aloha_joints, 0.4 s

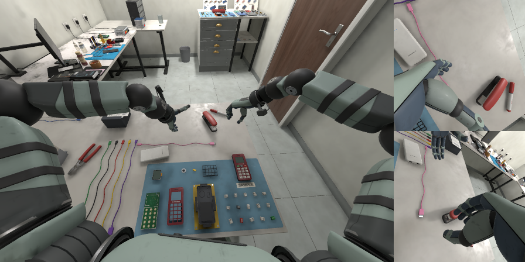R joints 120 36 64 86 43 -32 -79, 550 -116 931, -11 6 -99, 53 85 -1, 31, tips 12 17 105, 17 61 105, 4 62 105, -11 62 102. L joints 128 37 59 114 51 2 110, 549 110 926, 65 -65 -40, 3 -50 86, 81, tips 16 29 92, 18 -111 90, 4 -111 91, -11 -112 87. Torso joints 616. Base. Head 6 50. Camera 131 7 1344, 63 6 -77, 10 -100 0
[2.239, 0.638, 1.023, 1.993, 0.890, 0.033, 1.919, 1.00, 0.016, 0.029, 0.092, 0.018, -0.111, 0.090, 0.004, -0.111, 0.091, -0.011, -0.112, 0.087, 2.096, 0.631, 1.115, 1.501, 0.750, -0.560, -1.386, 0.39, 0.012, 0.017, 0.105, 0.017, 0.061, 0.105, 0.004, 0.062, 0.105, -0.011, 0.062, 0.102, 0.616, 0.000, 0.000, 0.000, 0.098, 0.880]

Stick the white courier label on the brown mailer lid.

[2.253, 0.668, 1.005, 2.029, 0.936, 0.089, 2.051, 1.00, 0.013, 0.025, 0.095, 0.018, -0.102, 0.096, 0.004, -0.103, 0.097, -0.011, -0.104, 0.093, 2.096, 0.630, 1.115, 1.502, 0.751, -0.559, -1.385, 0.39, 0.013, 0.017, 0.104, 0.017, 0.061, 0.105, 0.004, 0.061, 0.106, -0.011, 0.062, 0.102, 0.616, 0.000, 0.000, 0.000, 0.096, 0.880]
